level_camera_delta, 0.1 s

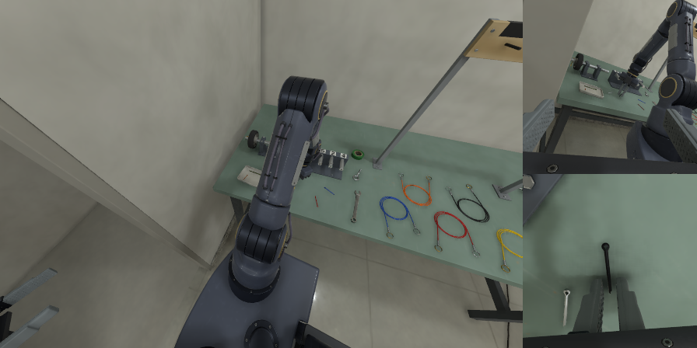R 156 691 484, -15 98 -9, 52 0 -85, 13. L -434 427 21, 62 7 78, 75 -35 -57, 110. Camera 1509, 0 80 60, 100 0 0

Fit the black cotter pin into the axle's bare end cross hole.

R500504501 L500500500500500500500
